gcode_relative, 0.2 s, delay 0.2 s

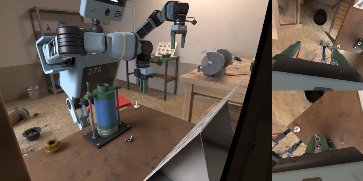R 458 4 157, 1 1 -100, 93 -36 1, 19. L 455 335 349, 0 0 -100, 0 -100 0, 110. Base. Camera 935 -555 422, -65 68 -34, 73 68 -2

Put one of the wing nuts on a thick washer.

T1 G91 G1 X-10.7 Y-44.1 Z31.5 A-0.4 B-0.3 C9.8 S8.6
